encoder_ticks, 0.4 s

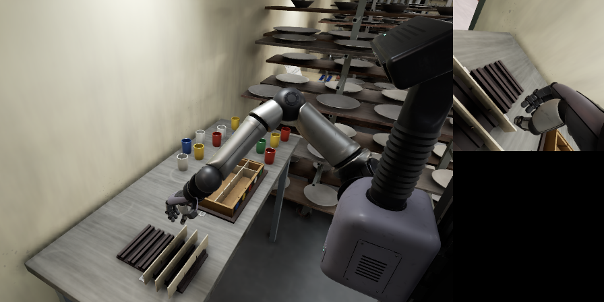R joints 125 12 46 103 -105 -46 94, 532 27 109, 1 -1 -100, 100 5 1, 17, tips 13 25 105, 18 54 106, 3 54 105, -10 55 102. Torso joints 769. Base. Camera 150 493 696, 38 -77 -50, -89 -46 4
3474,2189,2567,3215,853,1525,3121,17,13,25,105,18,54,106,3,54,105,-10,55,102,769,0,0,2048

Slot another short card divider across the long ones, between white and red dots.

3404,2095,2605,3122,861,1572,3047,17,13,25,105,18,54,106,3,54,105,-10,54,102,769,0,0,2048
